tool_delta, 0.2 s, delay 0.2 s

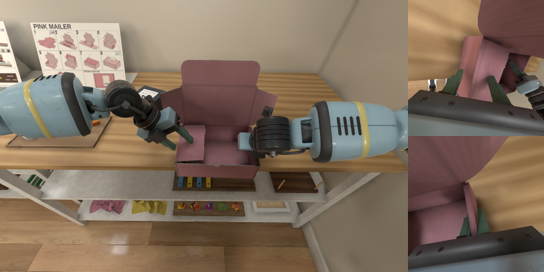R 156 441 362, 2 85 53, 100 0 -4, 9. L -72 390 336, 53 84 10, 85 -53 -3, 58. Base. Head 0 47. Camera 468, 0 73 68, 100 0 0

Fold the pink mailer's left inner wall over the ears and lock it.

R495502511500502500491 L505492516535506505488 B500500500 E500500
